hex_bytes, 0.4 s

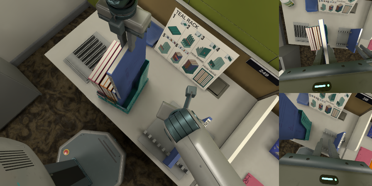R 136 682 117, 14 94 30, 89 1 -46, 24. L -37 540 307, 1 100 0, 87 -1 -49, 18. Camera 1139, 0 96 27, 100 0 0

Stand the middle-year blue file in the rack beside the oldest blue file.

79EB39B9D7B84CB974D078067F880480C81C800FFF
